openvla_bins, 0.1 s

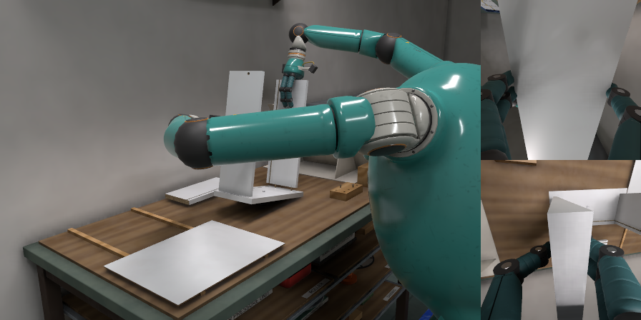R 167 -191 1470, -13 99 2, -58 -7 -81, 6, tips 0 -13 144, 12 11 146, -12 10 146. L 0 -80 1268, 61 -1 79, -79 -13 60, 110, tips 0 65 146, 12 -62 147, -12 -62 147. Base. Camera 480, -3 -97 -24

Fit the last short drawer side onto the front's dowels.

128 128 128 128 128 128 20 128 127 128 128 129 128 128 129 128 128 128 128 128 128 128 194 128 128 128 128 128 128 128 128 128 128 128 128
